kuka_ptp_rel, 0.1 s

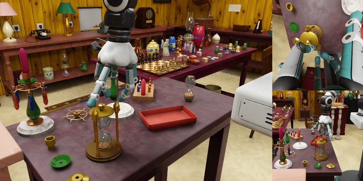R joints -35 21 114 3 41 171, 462 290 188, 3 7 -100, -75 -66 -7, 29, tips 0 -23 147, 109 -35 133, 13 18 146, -13 18 147, -110 -36 132. Torso joints 718. Camera -24 628 433, 71 -60 -37, -65 -76 0

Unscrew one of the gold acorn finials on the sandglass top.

GRIP(29.7)
